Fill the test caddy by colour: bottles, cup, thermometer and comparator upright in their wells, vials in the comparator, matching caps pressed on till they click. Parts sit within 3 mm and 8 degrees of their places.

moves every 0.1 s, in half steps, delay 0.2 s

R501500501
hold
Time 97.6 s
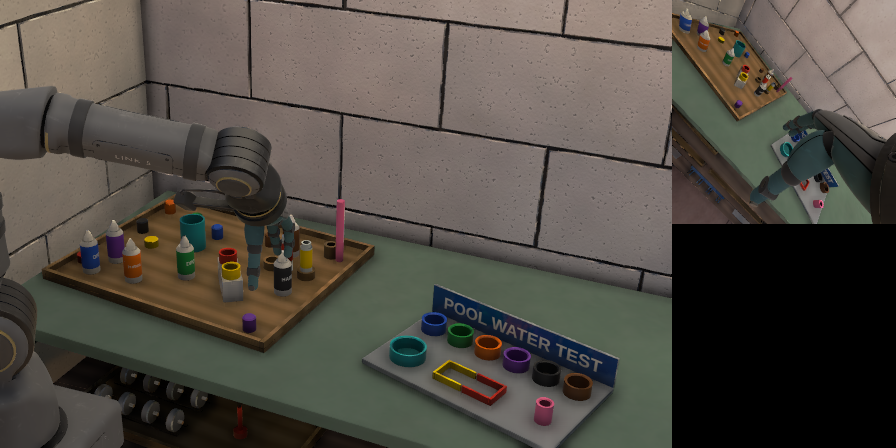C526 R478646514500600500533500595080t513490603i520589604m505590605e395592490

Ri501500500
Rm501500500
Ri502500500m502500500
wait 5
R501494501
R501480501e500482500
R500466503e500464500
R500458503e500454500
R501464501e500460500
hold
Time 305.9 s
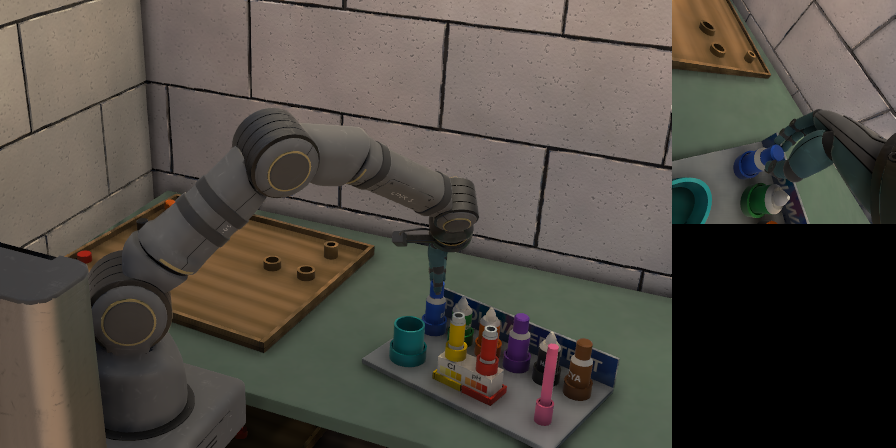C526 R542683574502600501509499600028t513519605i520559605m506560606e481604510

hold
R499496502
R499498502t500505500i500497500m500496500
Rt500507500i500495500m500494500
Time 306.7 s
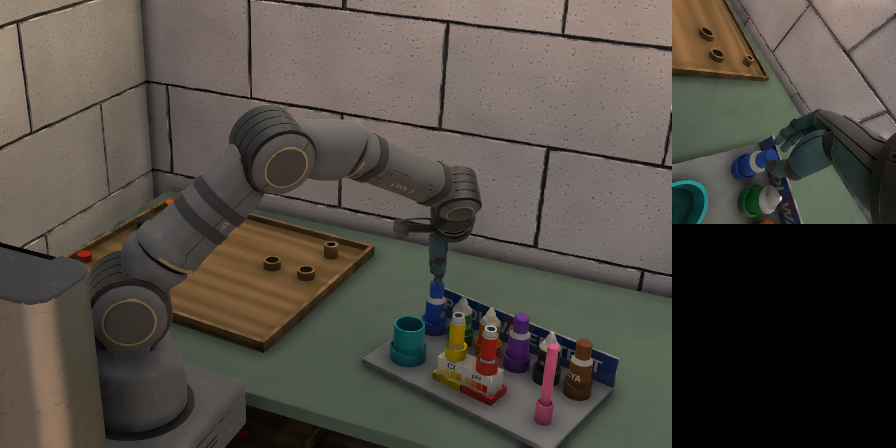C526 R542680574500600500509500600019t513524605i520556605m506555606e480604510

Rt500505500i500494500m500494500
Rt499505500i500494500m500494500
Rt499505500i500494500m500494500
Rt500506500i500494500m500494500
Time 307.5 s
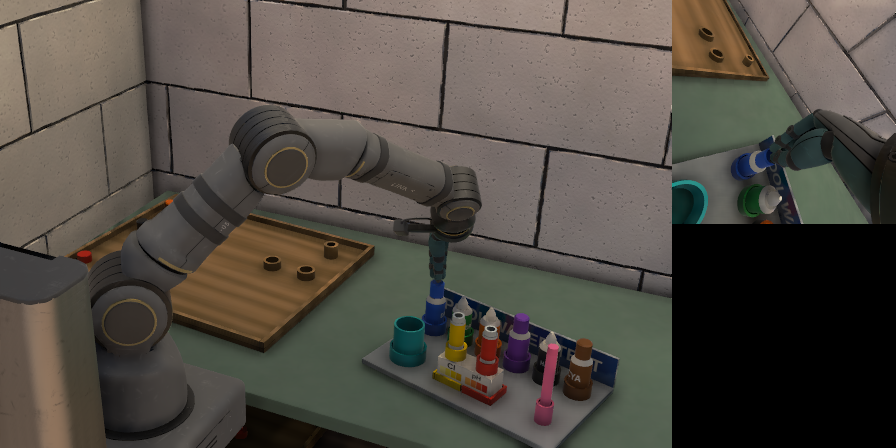C526 R542680574500600500509500600000t513535605i520543605m506543606e480604510

R502510501t500504499i499498500m499497499
hold
R500506500t500505498i499497499m500497499
Rt501508497i499496498m500496498
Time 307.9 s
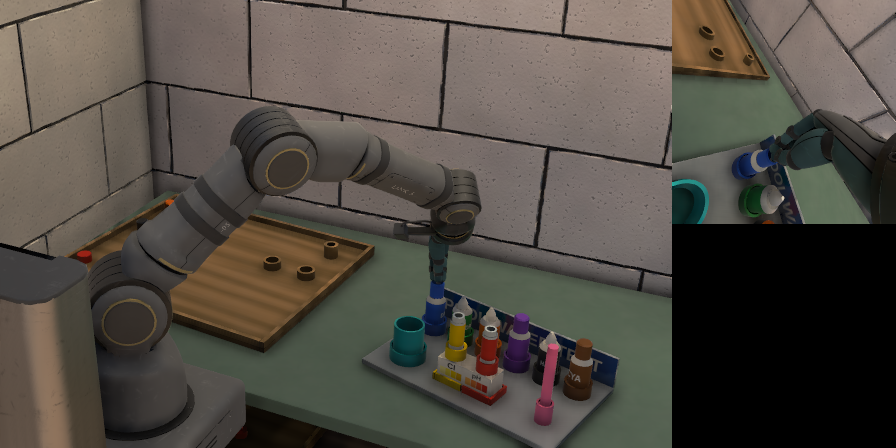C526 R542681574501600500509500600000t513536605i520542606m505542605e481604510

Rt501509497i499495498
Rt501511496m499495497
Rt501511496i498495498
R499508502t501510496
R500514503
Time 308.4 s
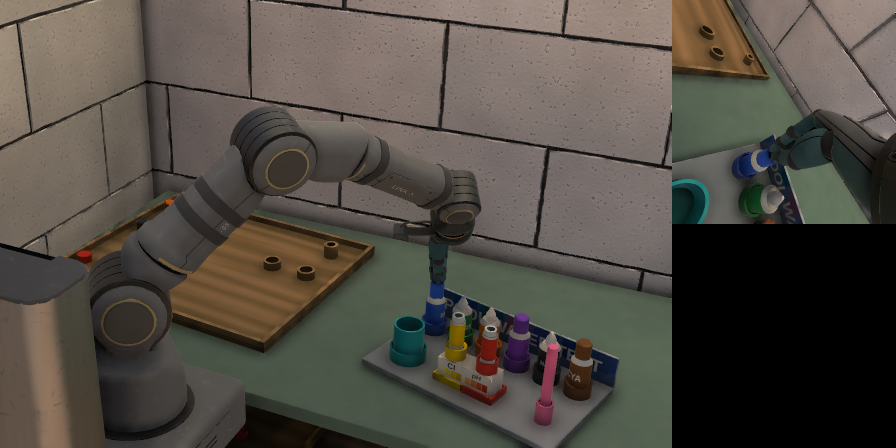C526 R542681574501600500509500600000t513537604i520542605m505541605e481604510

R502520501t501510496
R502526501
R500530500
R500532500
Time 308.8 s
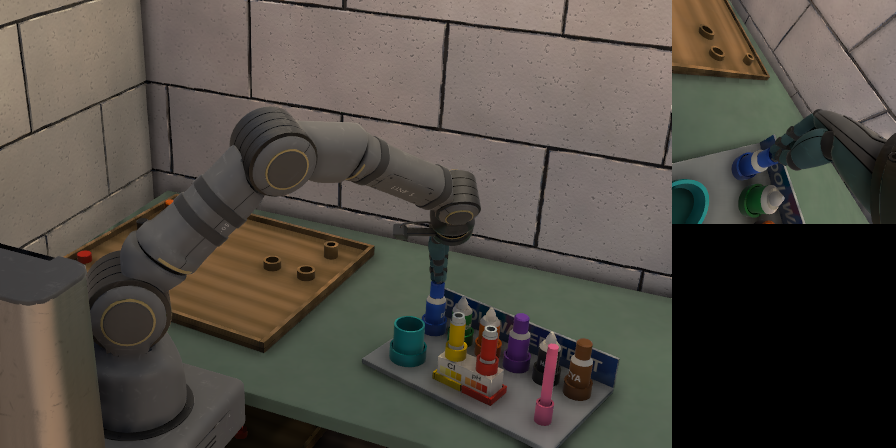C526 R542682574501600501509499600000t512537604i519542605m505541605e481605511

R502534501
hold
R502528501
R503518500
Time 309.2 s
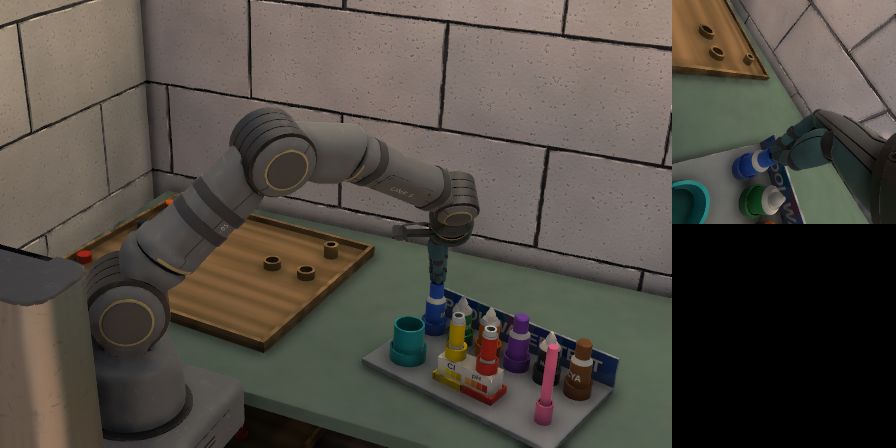C526 R542682574501600501509499600000t512537604i519542605m505541605e481605511

R503512500
R503506500
R500504500
R500502500
hold
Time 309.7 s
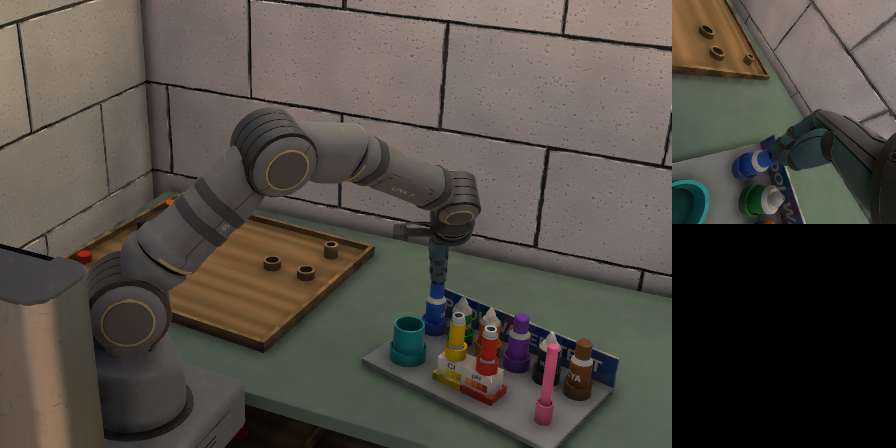C526 R542682574501600500509499600000t512537604i519542605m505541605e481605510

hold
R499484502
R492468507i499495498
R471460520t501503499i500501500m500502500
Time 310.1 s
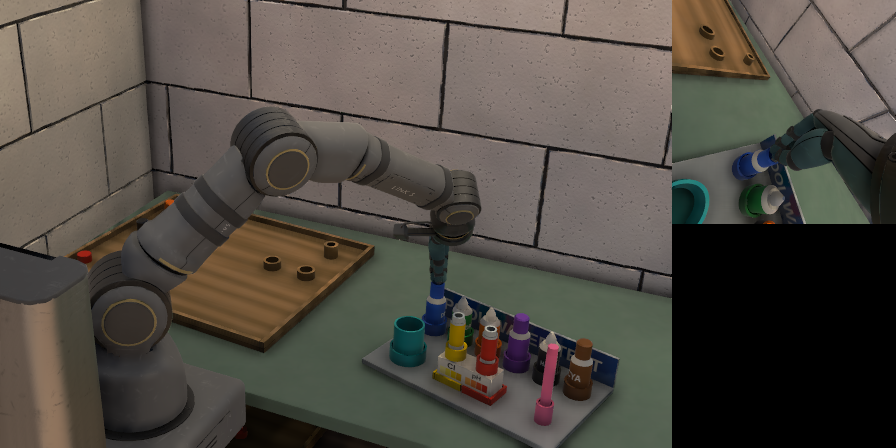C526 R542682574500600500509500600000t512537604i519542605m505541605e481604510

R446466536500502500500t501489501i502513501m501514501
R418482554t501481501i502521501m501519501
R399494565t500480501i501516500m501515500
R387504573t500485500i499512499m500512500
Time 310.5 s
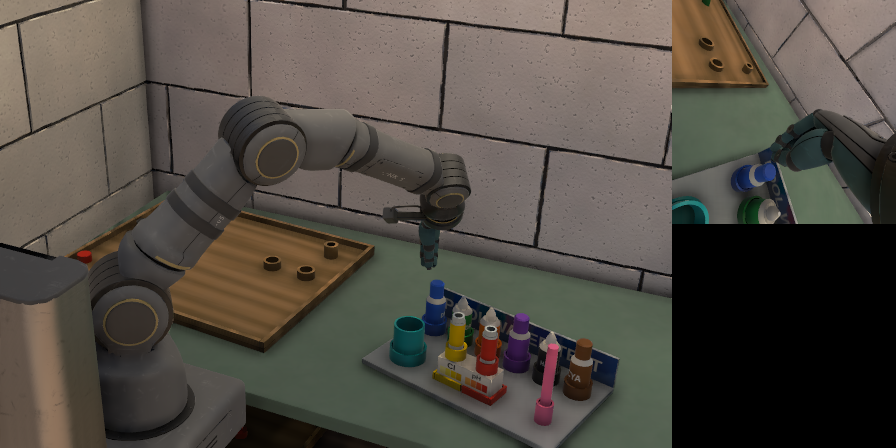C526 R534676579500600500510500600009t513530605i521552606m505552605e475600511

R383510575500502500500
R382512577
R381512574
R381512574
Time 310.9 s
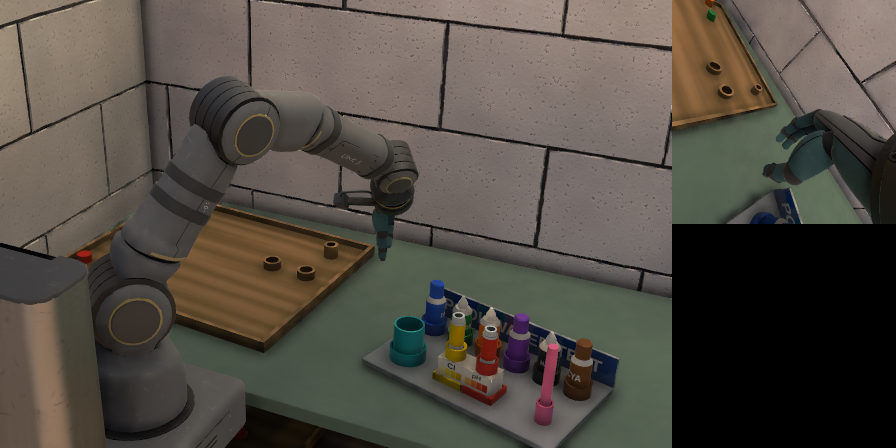C526 R515677591501600500511500599035t513515605i520563605m505563605e467595514

R383510575500502500500
R383510575
R383510575
R383512575502502501500
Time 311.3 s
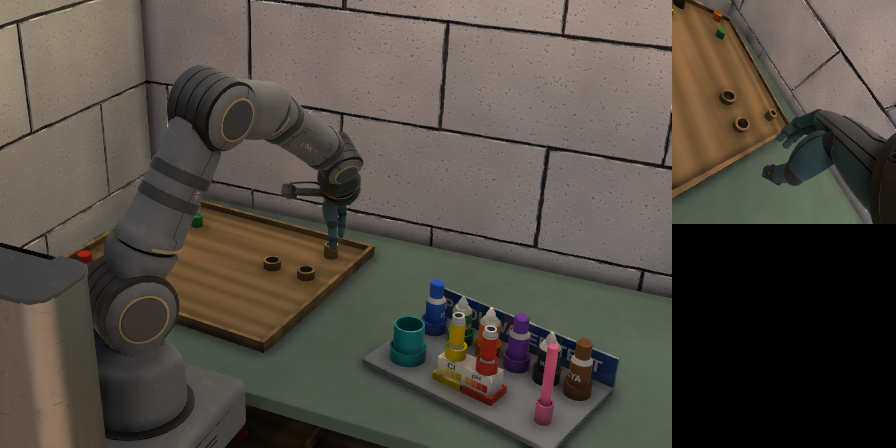C526 R495679604501600500512500599036t513515605i520563605m505564605e460593519

R383512575
R384512576
R382510577500502500500
R382510577
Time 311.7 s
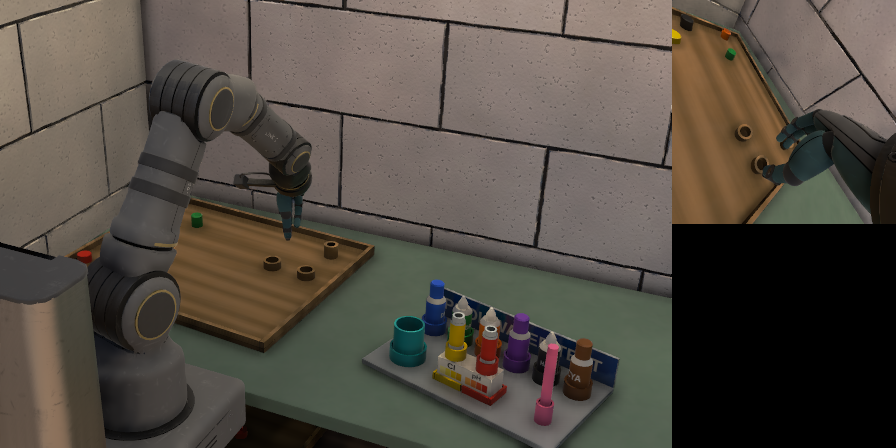C526 R476681617500600500513500599036t513515605i520563605m505564605e452594527

R382510577500502500500
R383510575
R383510575
R381510574500502500500
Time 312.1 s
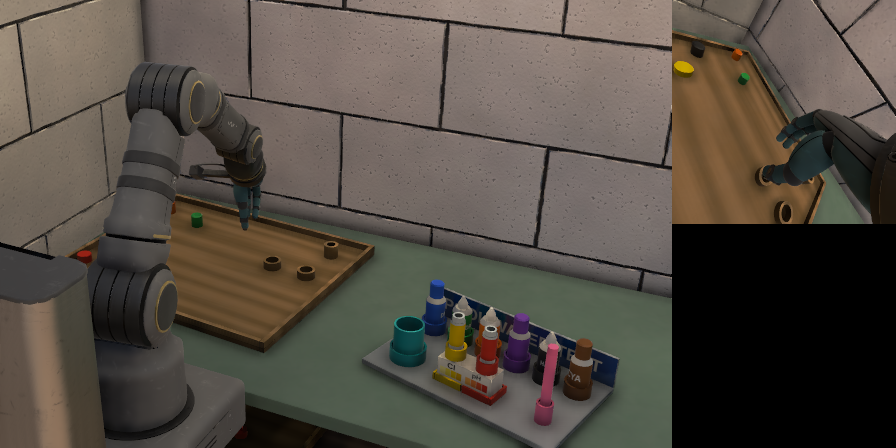C526 R456683630500600500514500599036t513515605i520563605m505564605e442598536

R380510575
R381510574
R383512575503502500500
R384514574
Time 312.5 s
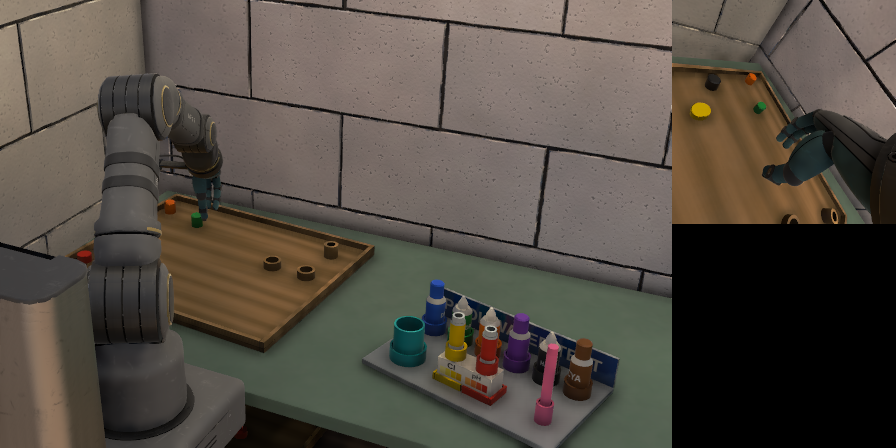C526 R436685642500600499515501599036t513515605i520563605m505564605e430605545

R386520575502502501500
R391534571
R402546565
R420548551
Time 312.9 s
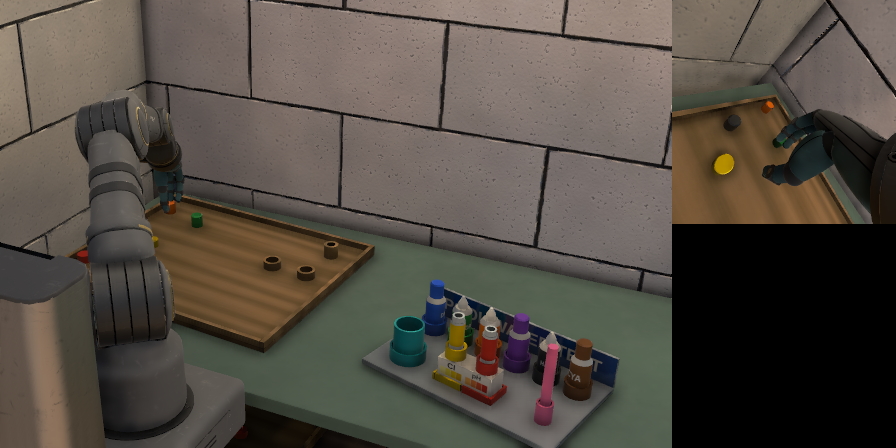C526 R414689656500600499516501599036t513515605i520563605m505564605e420620553

R440538536503500500500
R465522521
hold
hold
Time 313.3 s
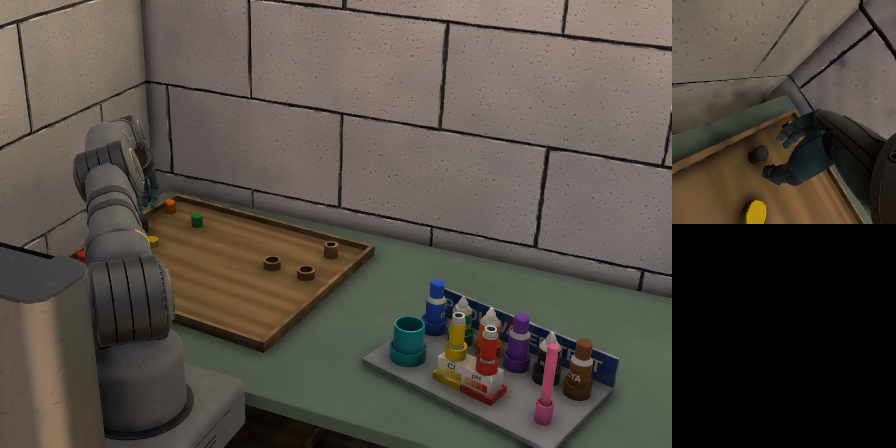C526 R405695662500600500516500599036t513515605i520563605m505564605e417637559

hold
hold
R503516500
R503532500t500504500i500498500m500497500
R503542500i500499500m500498499
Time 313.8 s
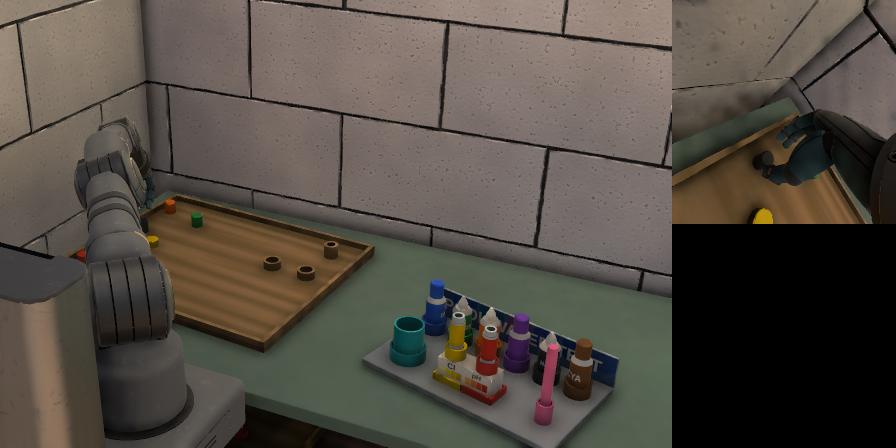C526 R404696663500600500516499599036t513515605i520563605m505564605e417639559

R503540500t500508499i500497500m500496499
R501526498t500501500i500501500m500499500
Rt500504499i500498500m500498500
R501502498t500498500m500500501
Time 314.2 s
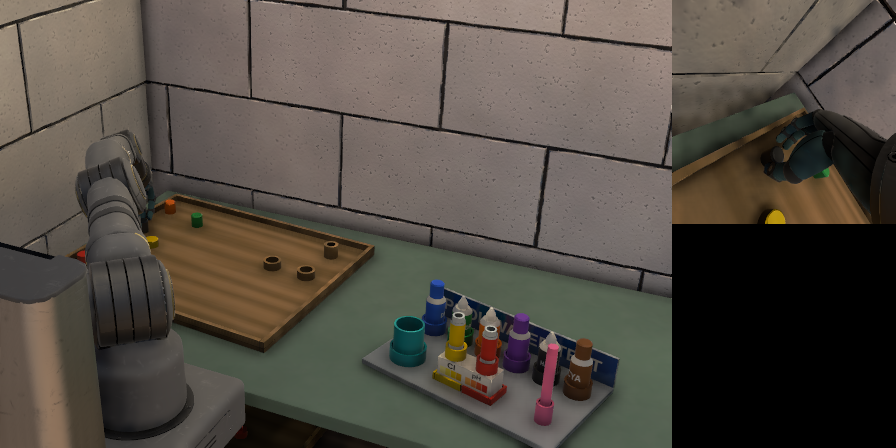C526 R404703663500600500516500599028t513520604i520562605m505560605e417642560

Rt500501500m500498500
Rt500503500i500496500m500495500
Ri500496500
Ri500496500m500495500
Rt500503500i500496500m500495500
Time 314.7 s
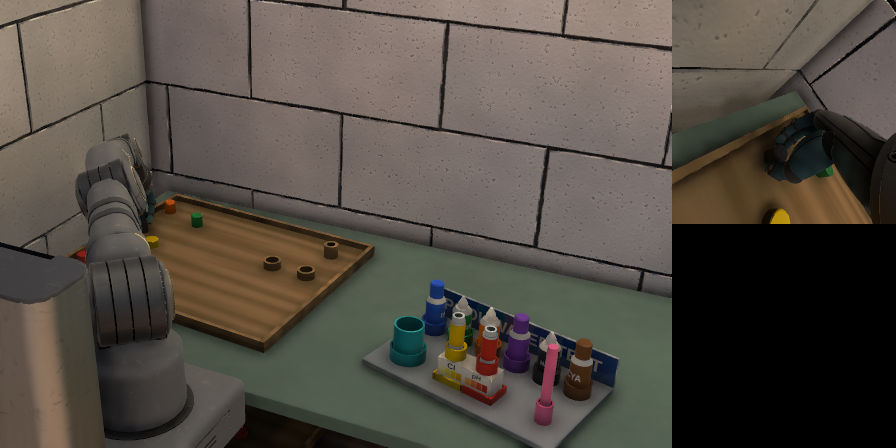C526 R404703663500600500516500599023t513522604i520559605m505557605e417642560

Ri500496500m500495500
Rt499498500i500496500m501500500
Ri500495500
Rt500502500i500500499m500498499
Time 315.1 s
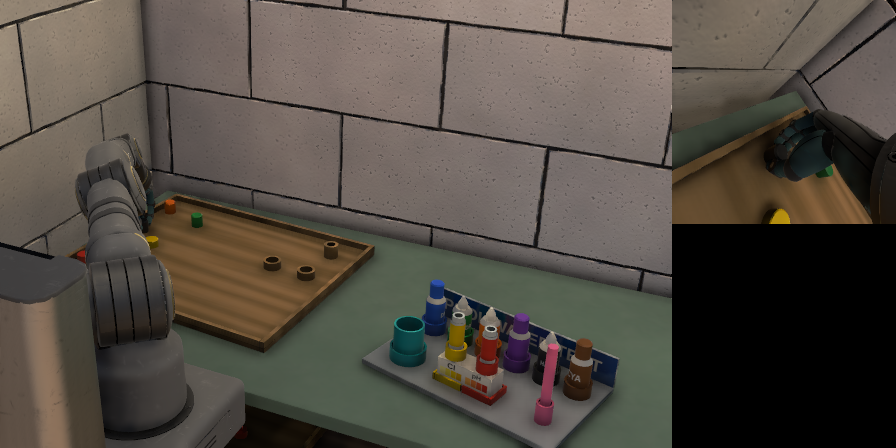C526 R404703663500600500516499599018t513523604i520554605m505553606e417642560

Rt501508499i500499500m499495499
R501496498t501509499
R501484498t501507499i500499500m500497499
R501470498t500506498i499498499m500496498
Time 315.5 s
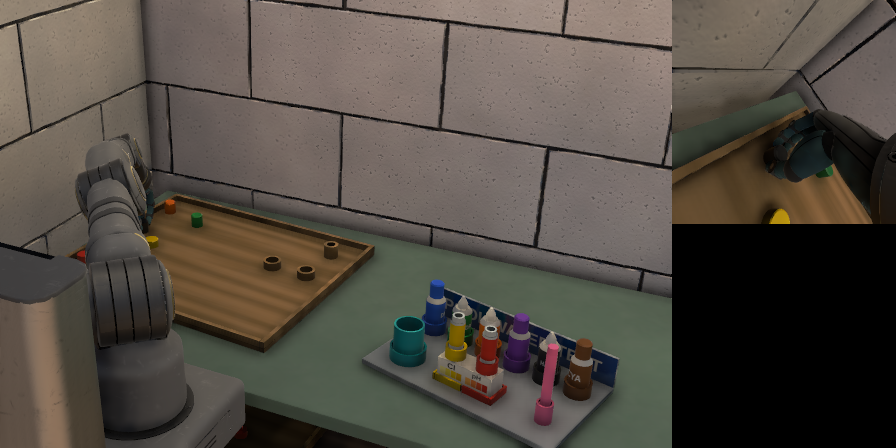C526 R404703663500600500516500599017t513523605i520553605m505553606e417642560

R503460500t500507498i499497499m500495498
R503462500
R503472500
R501484498t500508498i500497499
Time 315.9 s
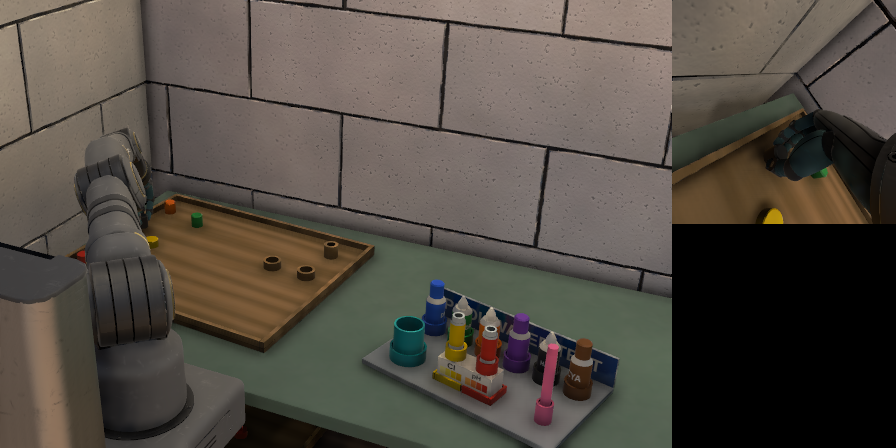C526 R404699662500600500516500599016t513524604i520553605m505553605e417639560

R501494498
hold
hold
hold
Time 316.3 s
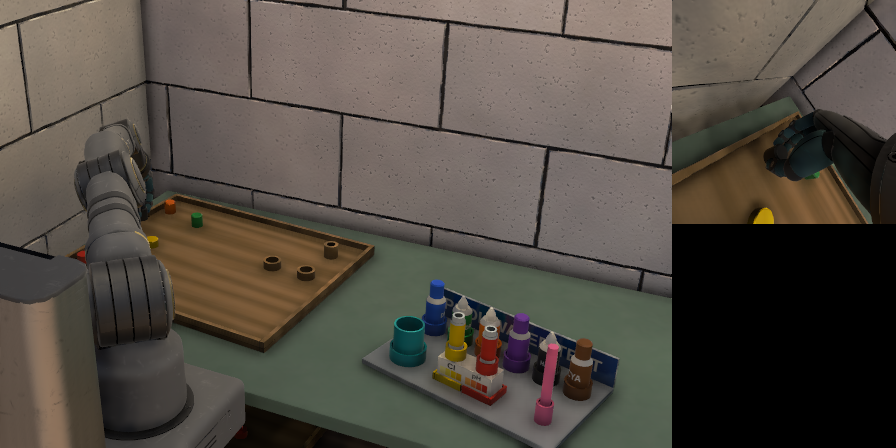C526 R404696663500600500516499599016t513524604i520553605m505553605e417638559

R516488490500502500500
R534478476500504500500
R562464458500506500500
R583458441499508502500
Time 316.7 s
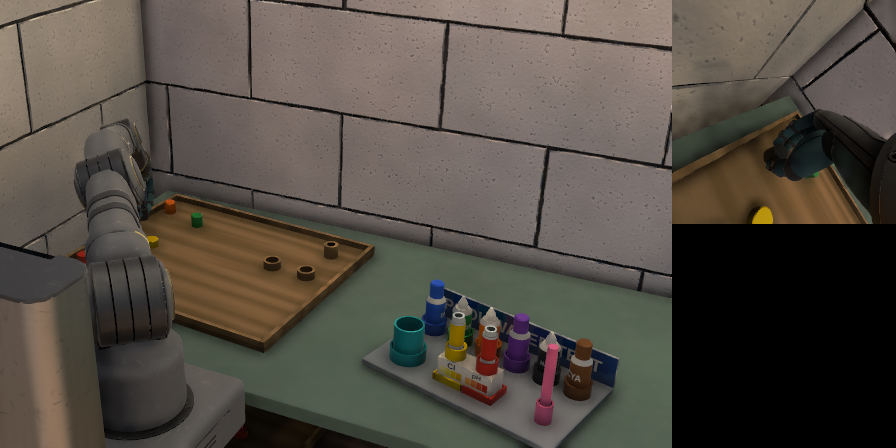C526 R406695661500600501517499599016t513524604i520553605m505553605e417634558

R601462429499510502500
R611470423499510502500t500509498i499496499m500494498
R614478420498510499500t500510497
R615484418498510499500
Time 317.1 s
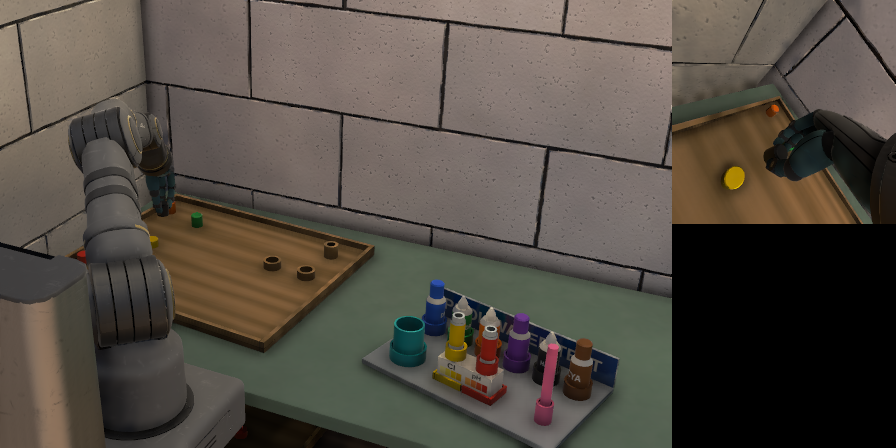C526 R424688650500600501522499597016t513524604i520553605m505553605e420615551

R617486419498510499500
R617486419498510499500
R617484419499510502500
R617484419499510502500
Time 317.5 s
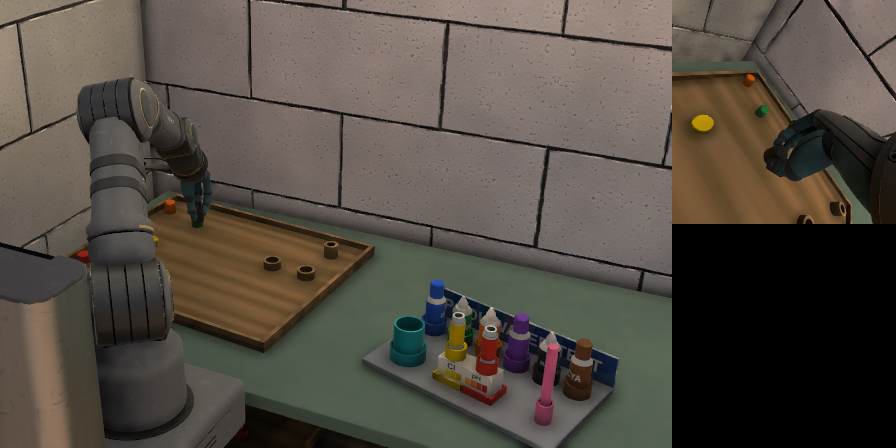C526 R440686638500600501527499596016t513524604i520553605m505553606e427603542

R617484419500510500500
R615486421498510499500
R615486421498510499500
R615484421498512499500
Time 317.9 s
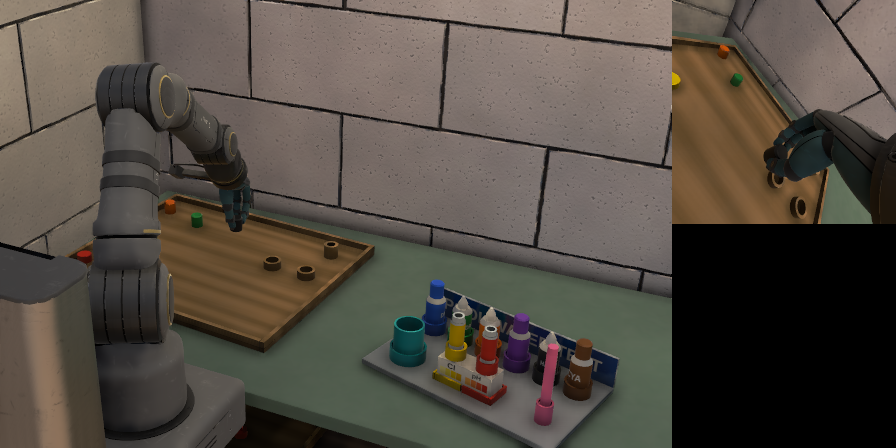C526 R460684624500600501533499595016t513524604i520553605m505553606e437596534

R615484421499512502500
R614484422499510502500
R614486422500510500500
R615486421498510499500
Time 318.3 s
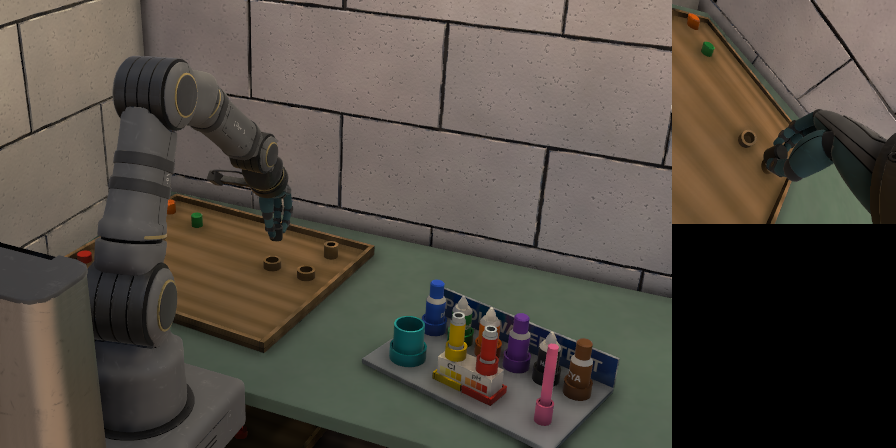C526 R479681611500600501539500592016t513524604i520553605m505553606e445592525

R615484421498510499500
R615484421499510502500
R615484421500510500500
R615484421500510500500
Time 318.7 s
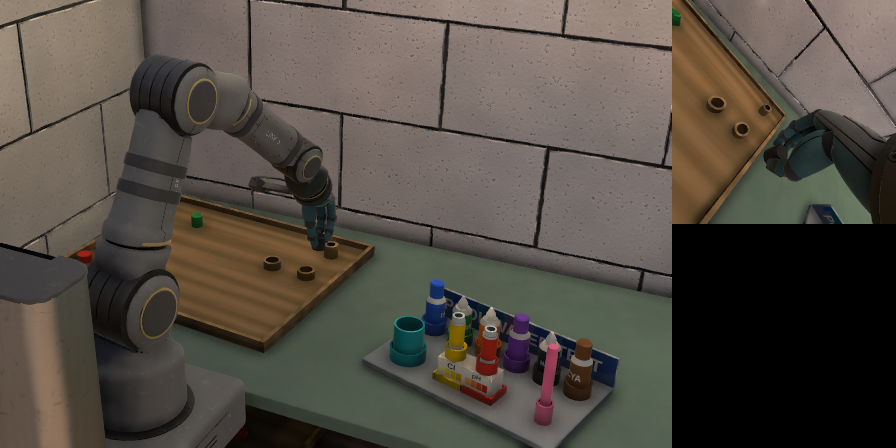C526 R500678596500600500545500590016t513524604i520553605m505553606e452590518

R615486421500510500500e529504480
R615486421500510500500
R615486421500510500500
R615486421500510500500
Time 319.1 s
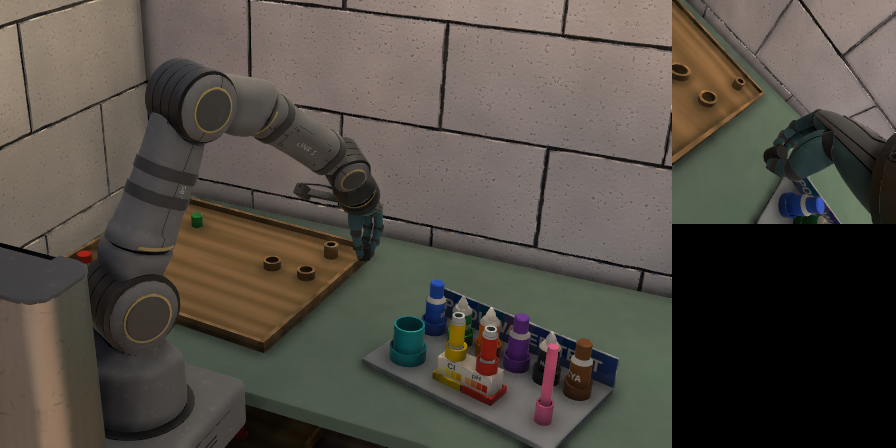C526 R517676585500600500549500587016t513524604i520553605m505553606e457591514

R615486421500510500500
R614486422498510499500
R614484422498512499500
R614484422498512499500t499509498m500493497
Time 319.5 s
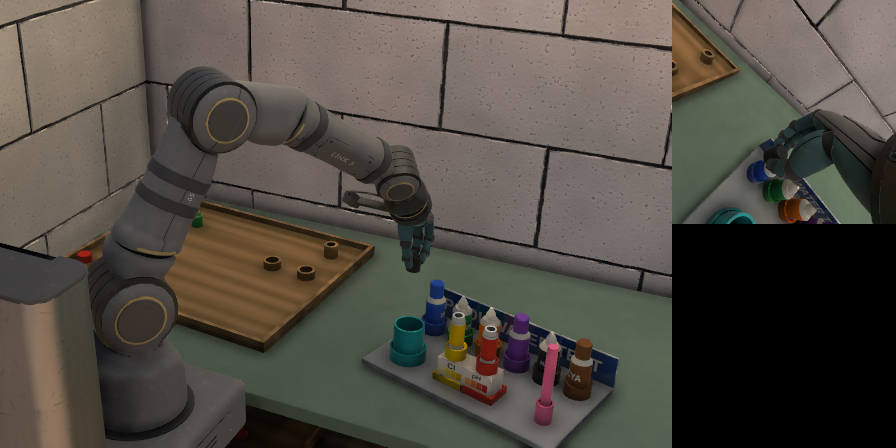C526 R537674571500600500554500584016t513524604i520553605m505553606e464593512

R614484422500512500500
R615486421501510498500
R615488421501510498500
R612496421500510500500
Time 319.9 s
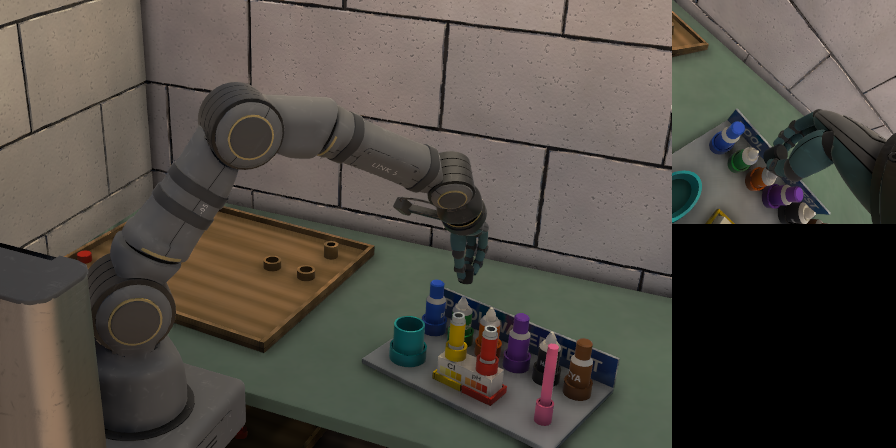C526 R556671558500600500559500580016t513524604i520553605m506552605e473598511

R606516426500510500500
R597536434498508499500
R578544448500508497500
R557540461
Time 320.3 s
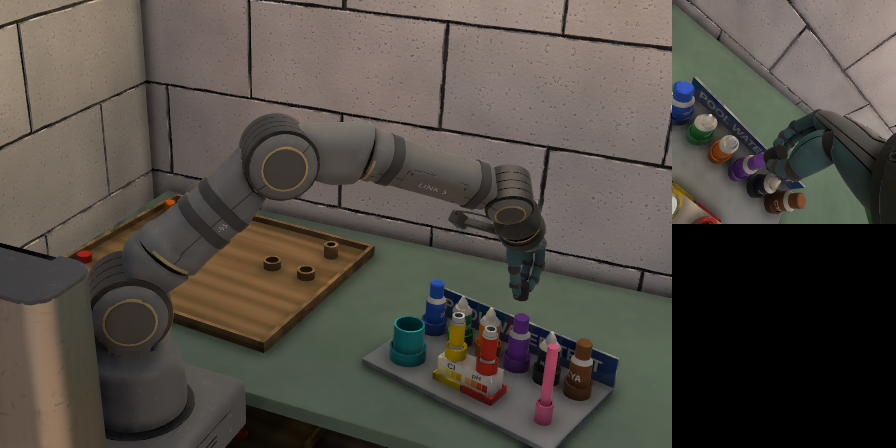C526 R574673546499600500564500577016t512524604i520552605m506552605e485609508

R532526477
hold
R504504498
hold
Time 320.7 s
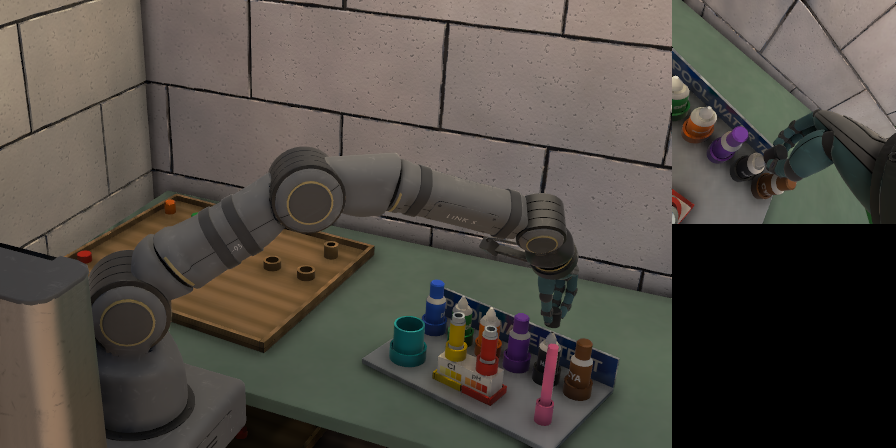C526 R581678540500600500565500576016t512524604i520552605m506552605e491616507

Rt501511497m499494497
hold
hold
hold
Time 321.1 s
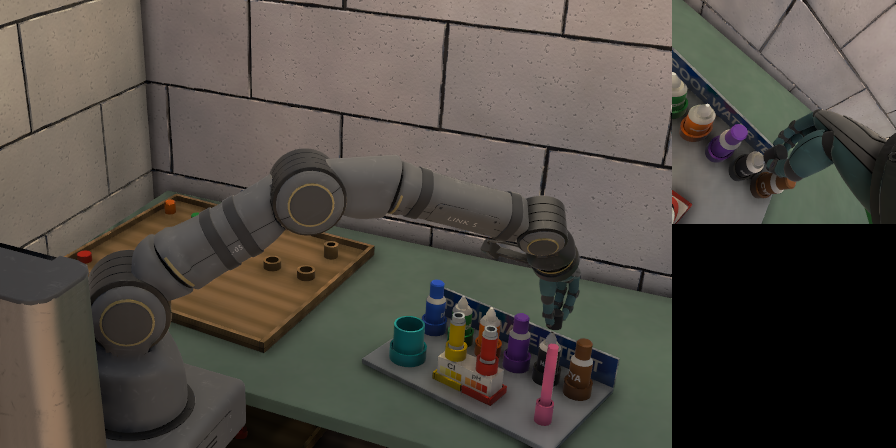C526 R582678540501600500565500576016t513524604i520553605m505552605e491616507

R497498503
hold
hold
hold
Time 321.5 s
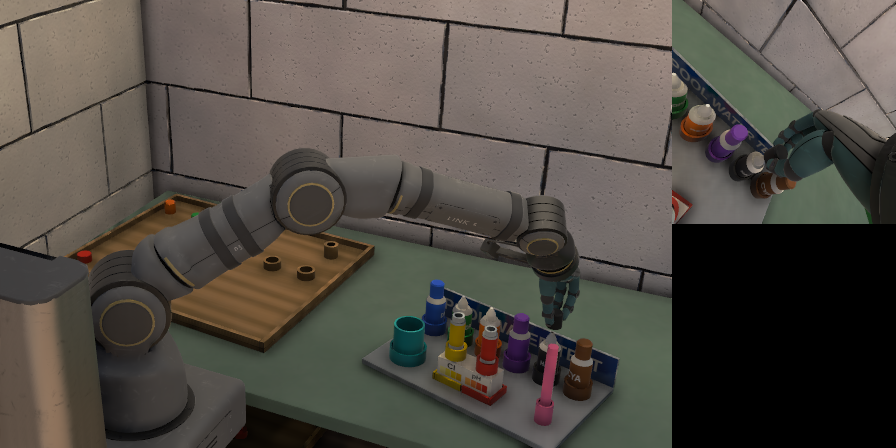C526 R581678541501600500565499576016t513524604i520553605m505552605e490616507

hold
R500506503502500501500
R500510503
R502514501
R500514500502500501500
R500514500
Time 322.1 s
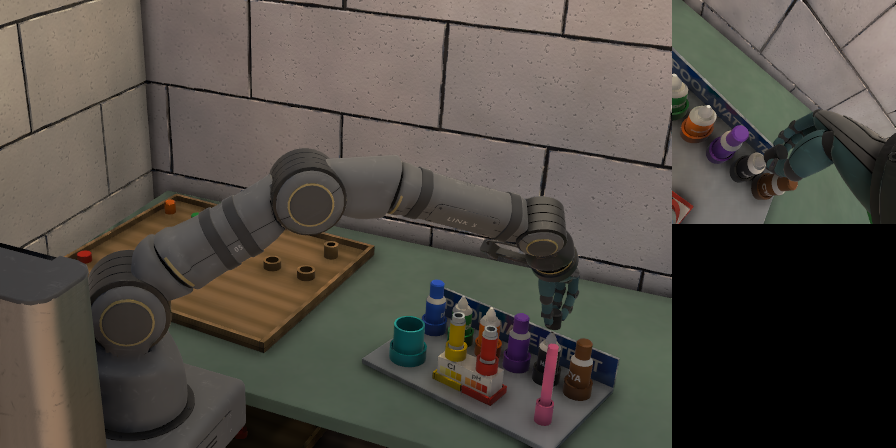C526 R581679541500600501565499576016t513524604i520553605m505552605e491617507

R499514502
R499516502
R499518502
R500520500
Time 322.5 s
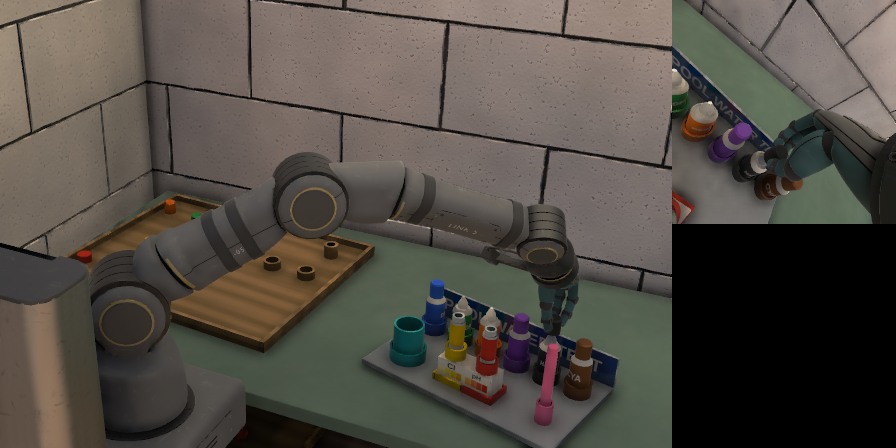C526 R581682541500600501565499576016t513524604i520553605m505552605e491617507

R500520500t500508498i500497499m500496498
R500516500499504502500t500503500i500499500m500499500
R500508500499506502500t500499500i500501500m500501500
Rt500499500i500502500m500501500
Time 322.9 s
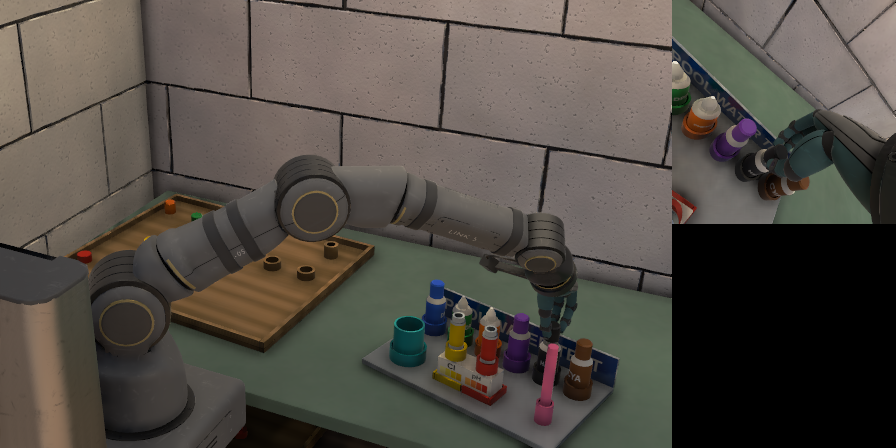C526 R581685541500600501565499576016t513524604i520553605m505552605e492618507

R499498502t500498500i500502500m500502500
R499488502t500498500i500503500m500502500
R499478502t500494500i500506500m500507500
R500470500t500496500i500506500
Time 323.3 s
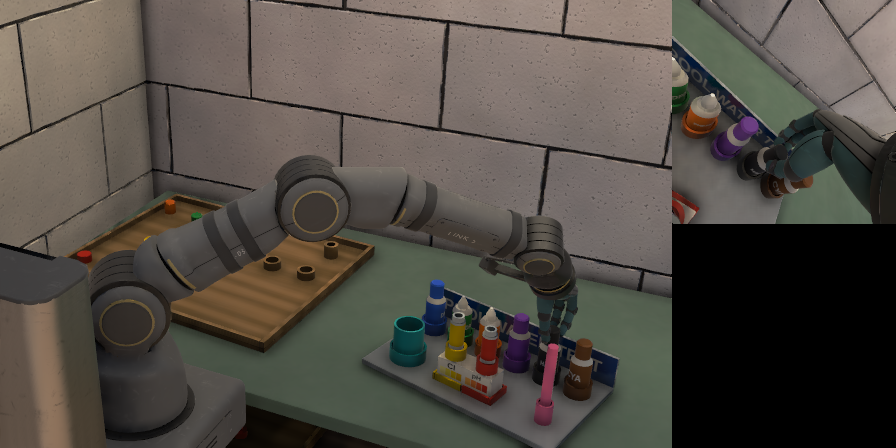C526 R581686541499600501567500574020t513522605i520555605m505555605e492618507

R500468500498500499500
R500476500t500499500
Ri500501500
hold
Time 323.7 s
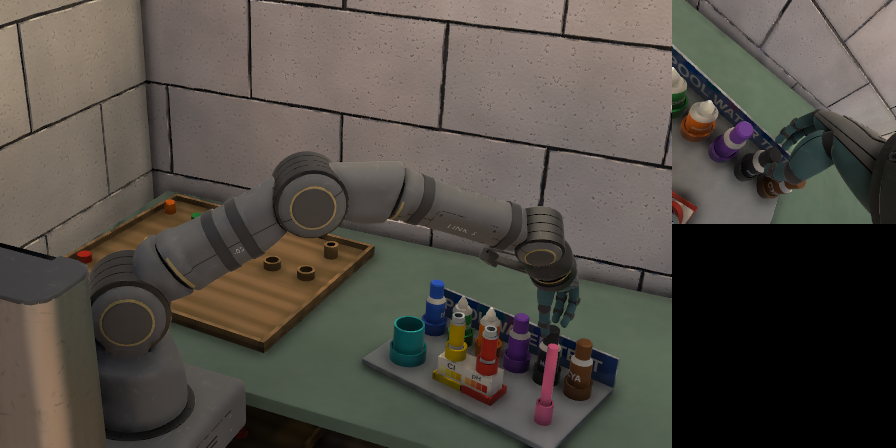C526 R581681541499600501567500574030t512518605i520561605m505561605e491616507

Rt500504500i500498500m500497500
Rt500506500i500495500m500495500
hold
Rt500505500i500495500m500495500
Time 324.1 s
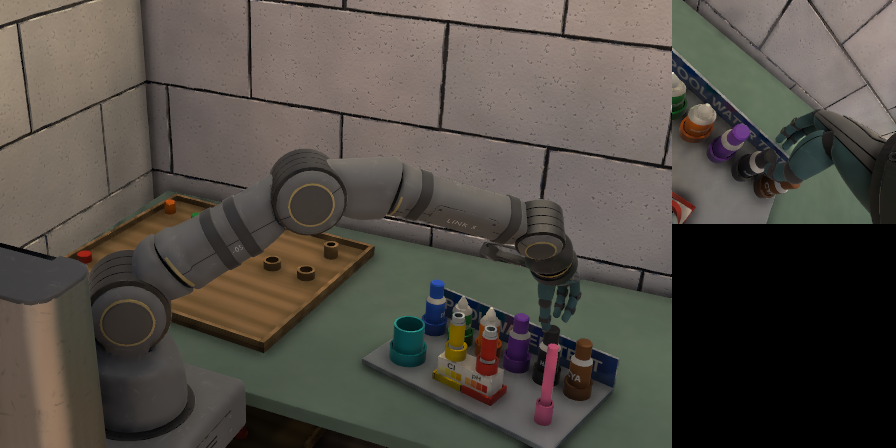C526 R581680541500600500567500574026t513520605i520559605m505559605e491616507

Rt500504500i500495500m500495500
Rt500504500i500495500m500495500
Rt500505500i500495500m500495500
Rt500505500i500495500m500495500
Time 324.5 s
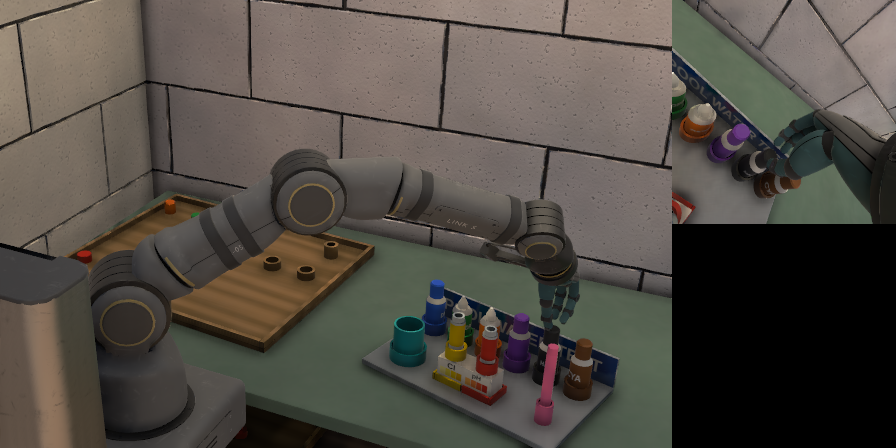C526 R581680541500600500567500574015t513525605i520553605m505553605e491616507

Rt500505500i500495500m500495500
Rt500505500i500495500m500495500
Rt500505500i500495500m500495500
Rt500505500i500495500m500495500
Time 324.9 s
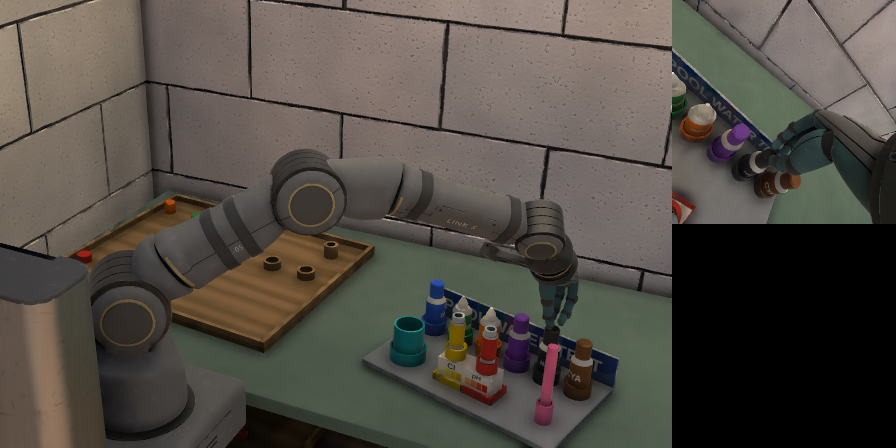C526 R581680541500600500567500574004t513531605i520548605m505547605e491616507

R499500502t500502499i500498499m500499499
R499504502t500507498i499496499m500497499
R499508502t501511496i499495498m500495497
R500510500t501511496i499494498m500494498
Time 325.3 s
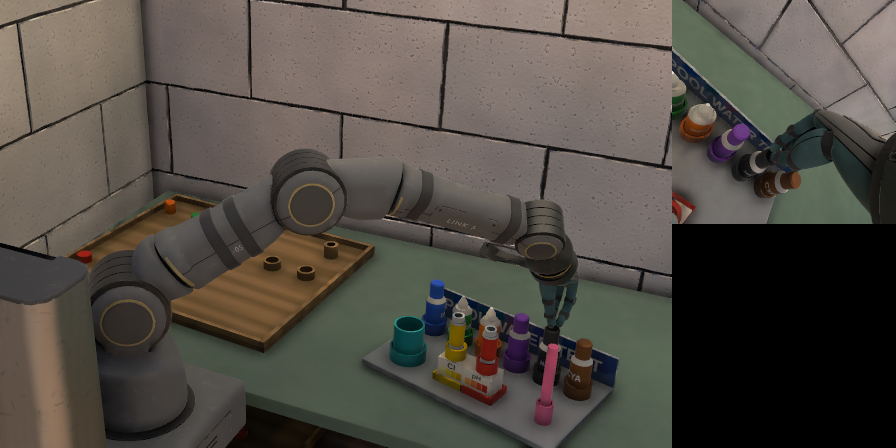C526 R581680541500600500567500574000t513535604i520544605m505544605e491616507

R500510500t500503499i499498499m500498499
hold
hold
R500512500t501506498i499497499m500497499
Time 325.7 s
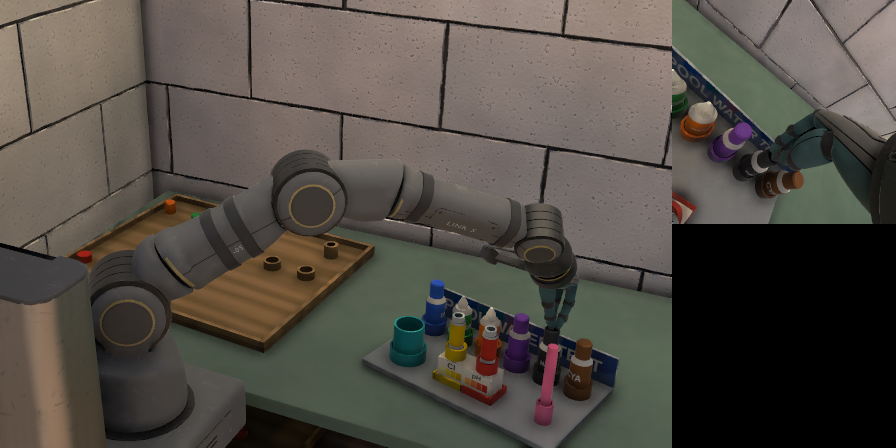C526 R581682541500600500567500574000t513537604i520543605m505543605e491617507

R500516500t501510497i499495499m500495498
R500524500
R500528500i499495498
R500532500
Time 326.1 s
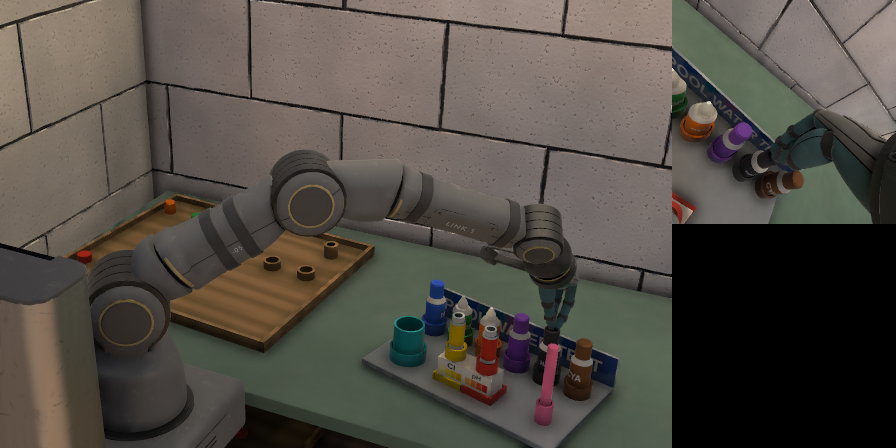C526 R581682541500600501567499574000t513537604i520542605m506542605e491617507

R502534501t500508497
R502534501t500510496
hold
R502524501
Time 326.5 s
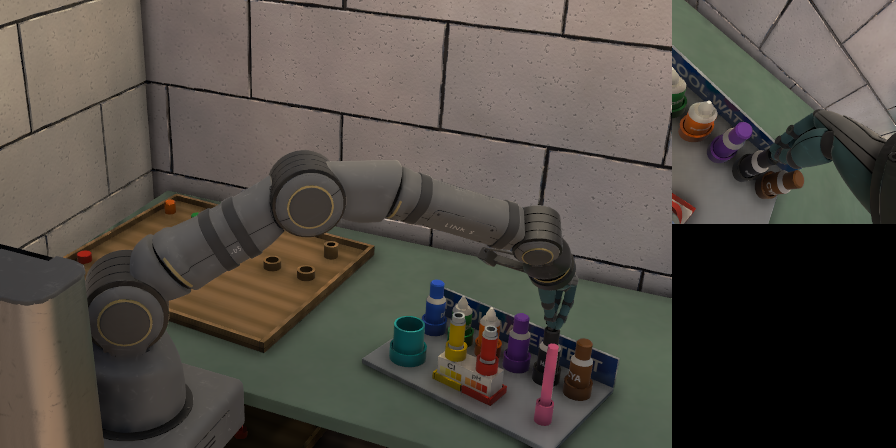C526 R581682541501600501568499574000t513538604i520543605m506542605e491617507

R500516500
R500510500
R499504502
hold
Ri498494498m499495498
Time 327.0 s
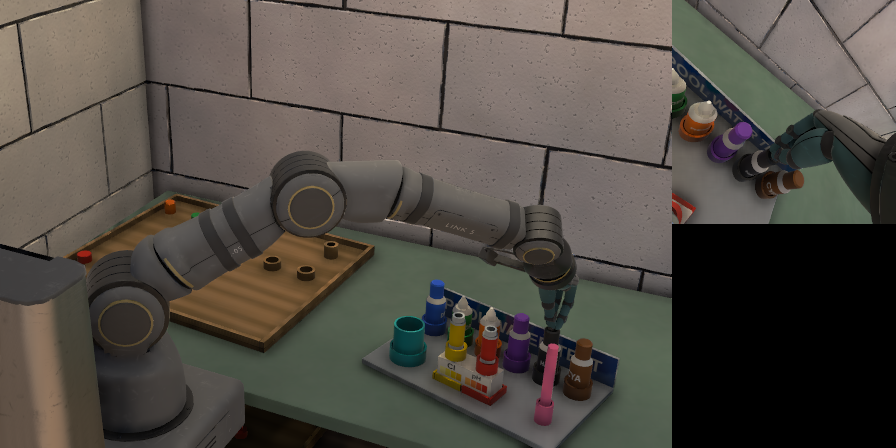C526 R581682541500600501567499574000t513537604i520543605m506542605e491617507

hold
Rt501510496
R500504500t501509497i499495498m499496498
hold
R499494502
R497476503t501508497
R483464515500498500500t500505498i499498499m500498499
